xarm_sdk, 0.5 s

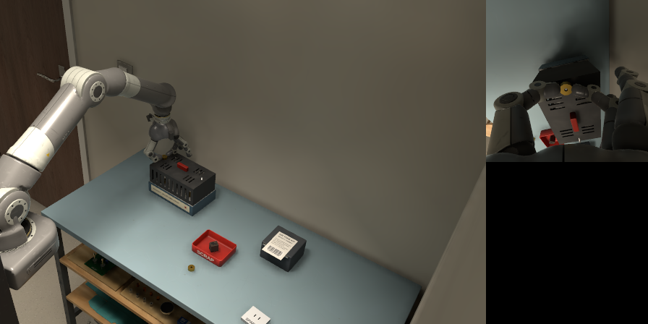R 760 -91 140, 5 -2 -100, 87 -49 5, 18, tips 0 -23 158, 30 95 177, 0 18 160, -30 95 176. Base. Camera -629 -861 1272, 77 25 -58, 37 -93 9
arm.set_servo_cartesian([760.3, -90.6, 139.9, 177.1, -0.3, 60.5])
arm.set_gripper_position(100)
arm.move_thumb(0.0, -23.3, 158.0)
arm.move_index(30.3, 94.7, 176.6)
arm.move_middle(0.0, 17.9, 160.3)
arm.move_ring(-30.3, 94.6, 176.2)
base.move(0.0, 0.0, 0.0)

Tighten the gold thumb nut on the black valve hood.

arm.set_servo_cartesian([760.4, -89.6, 139.5, 177.0, -0.2, 95.4])
arm.set_gripper_position(170)
arm.move_thumb(0.0, -28.5, 158.1)
arm.move_index(30.3, 105.7, 170.6)
arm.move_middle(0.0, 25.7, 160.5)
arm.move_ring(-30.3, 105.5, 170.2)
